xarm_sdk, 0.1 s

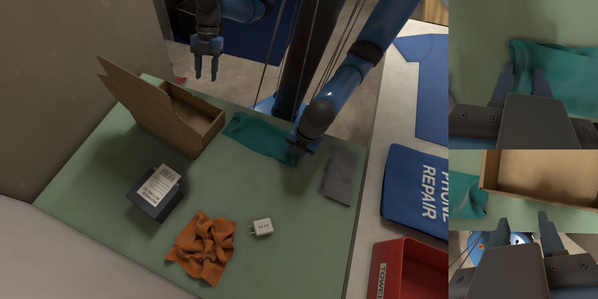R 404 -248 151, 42 10 -90, 22 -98 0, 44. L 475 123 14, -1 -3 -100, -9 -100 3, 29. Base. Camera 889 78 702, -41 -23 -88, -45 89 -2
right.set_servo_cartesian([403.9, -248.4, 150.7, -179.8, -25.3, 12.4])
right.set_gripper_position(395)
left.set_servo_cartesian([475.3, 123.2, 13.9, 178.4, 0.2, -5.2])
left.set_gripper_position(266)
base.move(0.0, 0.0, 0.0)

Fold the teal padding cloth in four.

right.set_servo_cartesian([404.6, -248.3, 150.8, -179.8, -25.3, 12.4])
left.set_servo_cartesian([474.4, 119.0, 10.7, 178.2, 0.5, -5.2])
left.set_gripper_position(175)
base.move(-0.1, -0.1, 0.0)
